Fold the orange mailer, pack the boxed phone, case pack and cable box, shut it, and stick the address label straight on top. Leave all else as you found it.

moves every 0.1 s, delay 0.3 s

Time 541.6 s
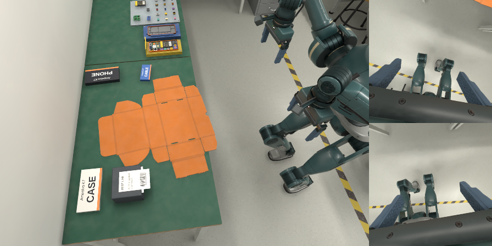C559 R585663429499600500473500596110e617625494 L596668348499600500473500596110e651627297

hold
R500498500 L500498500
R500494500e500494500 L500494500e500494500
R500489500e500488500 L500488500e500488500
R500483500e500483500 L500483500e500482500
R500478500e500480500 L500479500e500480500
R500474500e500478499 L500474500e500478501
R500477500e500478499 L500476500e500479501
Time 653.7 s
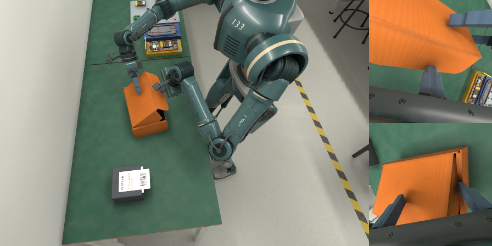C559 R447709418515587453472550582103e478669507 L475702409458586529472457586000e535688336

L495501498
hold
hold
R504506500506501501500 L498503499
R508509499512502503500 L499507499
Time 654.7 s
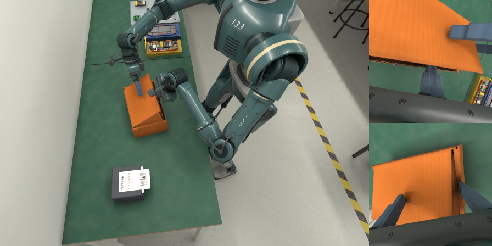C559 R449711418510593465472537589103e476668504 L471708407459586529471458586000e536688335

R505510500512501503500 L508489459505486502540
R505511501513501502500 L501492457506483502540
R505511501513501503500 L500493457506482502540
R505510501512501503500 L499494457507481503540
R505509501509501502500 L498495457507482503540
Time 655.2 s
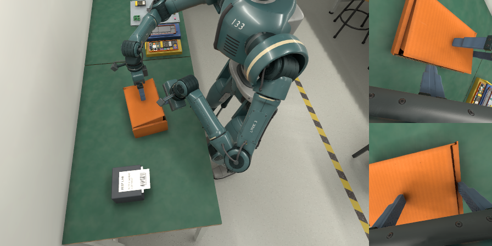C559 R450714418503599486470514594103e473665496 L478703392454585527463454581001e548685323

R504507501505500500500 L497497456506482502532e530489486
R503503502502500499460 L496499457506482502500
R501485506500500498460 L495501457506482502500
R496464512499500498460 L494501456506482502500
R490452517497500499460e495483518 L495501456506482502500
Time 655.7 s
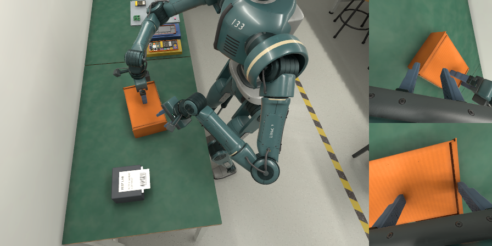C559 R451716418497600504471496595103e471664488 L478700368442579519441443557046e566679312

R488456521497499499460 L495502456506481502500
R492474515498499500460 L495502456506482503500
R497492505499500500466 L495502456506482503500
R500500500 L496503455506482502500e511499501
L496506457506482502500
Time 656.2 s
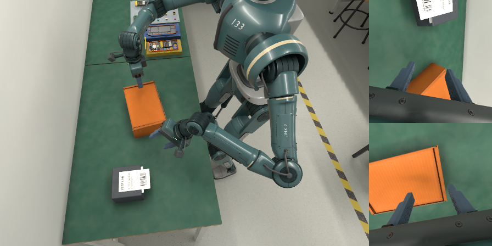C559 R449699425500600500470500595062e469658495 L475701344435575507428436527060e578672308

L496516463505485502500
L497524471503488502500
L499519483502493501500
hold
R500500500
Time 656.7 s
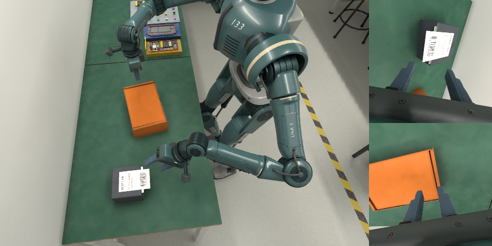C559 R448697426500600499470501595028e469657497 L473705321431572494428431496060e584671308

L500500500
L498501499
L489505497
L480510495
L478508496
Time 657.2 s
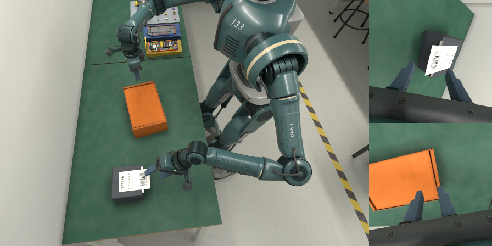C559 R448697426500600499470500595028e469657497 L472709316431572491429431490060e585673310

L481503497
L489500499
hold
hold
L501500500500500500460
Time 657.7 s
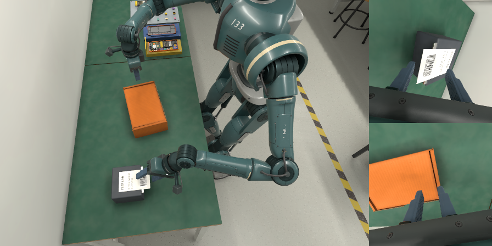C559 R448697426500600500470500595028e469657497 L463712315431572491429431490060e576678312

L500500500500500500460
L500500500500500500460
L500499500499500500460
L500500500500500500464
hold
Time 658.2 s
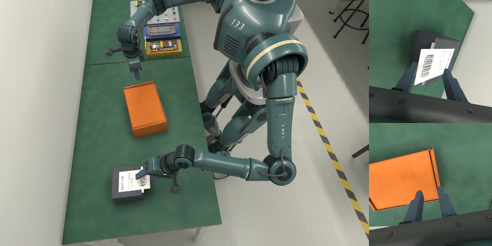C559 R448697426500600499470500595028e469657497 L463712315431572491429431490045e575678312

L498501499500500500500
hold
hold
hold
L501499500
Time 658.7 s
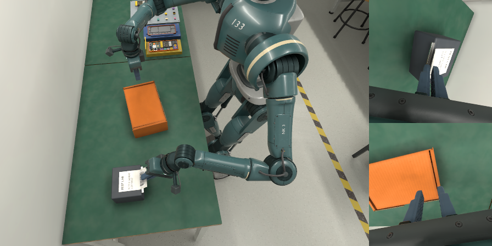C559 R448697426500600499470500595028e469657497 L463712315431572491429431490001e575678312

L501482500
L500462502500501500500
L499456507500505501500
L498463514501509501500
L497474523502514502500e496492495
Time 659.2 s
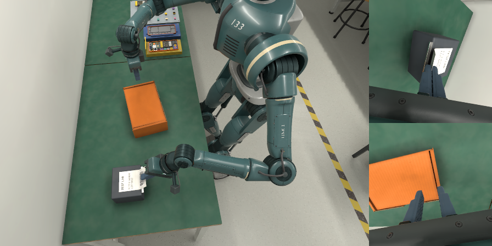C559 R448697426500600500470500595028e469657497 L463709315431572491429431490000e575677311

L497482530502517503500
L497490534502518503500
L496495536502518503500
L497499538502518502500
L497499537502518503500
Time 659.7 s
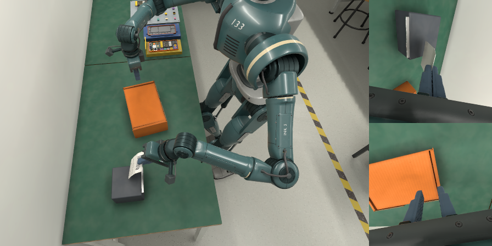C559 R448697426500600499470500595028e469657497 L462692324429570506430428503000e573671307

L497499537502518503500
L498499537502518503500
L498499537502518502500e485510508
L498499536502518502500
L498499536502519503500
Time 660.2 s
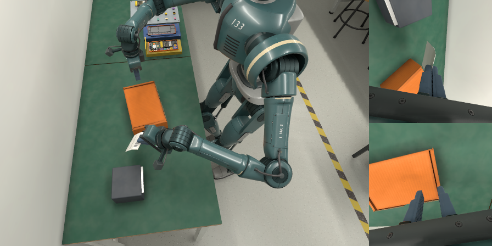C559 R448697426500600500470500595028e469657497 L460690344432565532439425523000e568673308

L499499536502518503500
L499499536502518503500
L499499536501518503500
L499500535501518502500
L498501535502518502500
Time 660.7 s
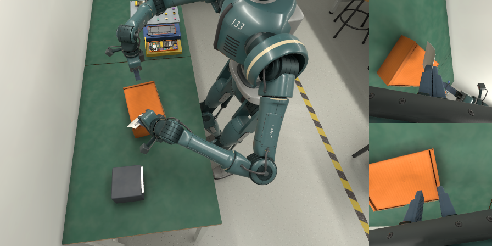C559 R448697426500600500470500595028e469657497 L459690364444561556453421539000e559677312

L497504535502518503500
L497507534502517503500
L496511534502514502500
L494514532501511501500
L496510520
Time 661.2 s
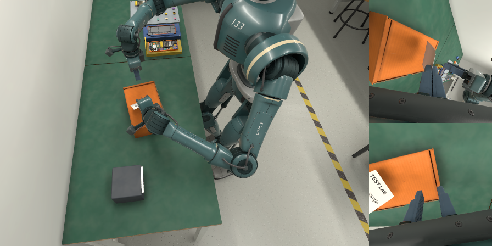C559 R448697426500600500470500595028e469657497 L458690382462557573471418549000e546681319

hold
L500500500
L500500499500500500500
hold
hold
